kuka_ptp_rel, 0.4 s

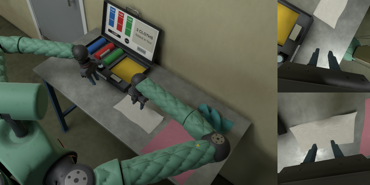R joints 91 36 -99 118 86 -82 81, 648 -49 90, 0 0 -100, 0 -100 0, 46. L joints 70 67 -73 131 87 -74 -13, 591 234 132, 9 -34 -94, -97 -26 0, 30. Torso joints 667. Base. Camera -34 -569 1317, 49 37 -79, 64 -77 3

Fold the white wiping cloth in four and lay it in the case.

R: PTP_REL {A1 -1.44, A2 -0.07, A3 -0.67, A4 -0.50, A5 -1.67, A6 0.85, A7 -0.17}
